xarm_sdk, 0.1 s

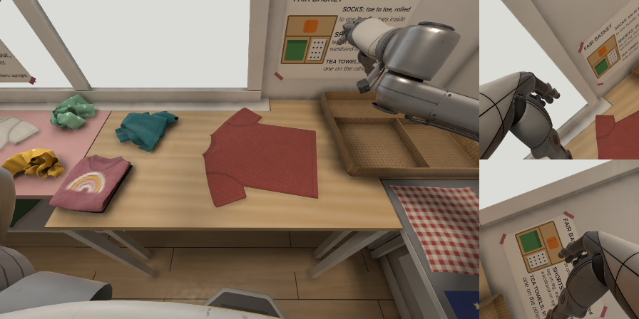R 740 -212 1147, 65 -25 -72, 69 58 43, 104, tips 9 -10 133, 25 112 135, 6 113 135, -11 113 131. L 659 125 1333, 0 0 -100, -100 0 0, 104, tips 9 10 133, 25 -112 135, 6 -113 135, -11 -113 131. Base. Head 9 52. Camera 131 11 1424, 61 9 -79, 15 -99 0
right.set_servo_cartesian([739.5, -212.4, 1147.3, 149.0, 33.3, 111.4])
right.set_gripper_position(850)
right.move_thumb(8.8, -10.0, 133.1)
right.move_index(24.9, 112.4, 134.9)
right.move_middle(6.5, 112.8, 135.3)
right.move_ring(-11.4, 113.2, 131.3)
left.set_servo_cartesian([658.5, 125.4, 1333.0, 179.9, 0.1, -90.0])
left.set_gripper_position(850)
left.move_thumb(8.8, 10.0, 133.1)
left.move_index(24.9, -112.5, 134.8)
left.move_middle(6.5, -112.6, 135.3)
left.move_ring(-11.3, -113.2, 131.3)
base.move(0.0, 0.0, 0.0)
head.move(8.6, 51.6)

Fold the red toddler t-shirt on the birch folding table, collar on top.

right.set_servo_cartesian([727.3, -209.9, 1112.1, 159.0, 16.7, 103.6])
right.move_thumb(8.8, -9.9, 133.1)
right.move_index(24.9, 112.2, 134.9)
right.move_middle(6.5, 112.7, 135.4)
right.move_ring(-11.4, 113.0, 131.4)
left.set_servo_cartesian([658.7, 125.3, 1333.2, 179.9, 0.0, -90.0])
